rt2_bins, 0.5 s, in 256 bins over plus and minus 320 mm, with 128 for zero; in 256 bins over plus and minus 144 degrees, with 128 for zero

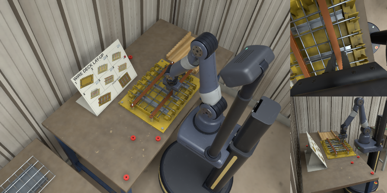R 351 -75 922, 0 -17 -98, -100 -1 0, 20. Base. Camera -95 801 2220, 35 -46 -81, -80 -61 0

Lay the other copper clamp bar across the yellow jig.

0 128 128 121 128 128 128 255 128 128 128
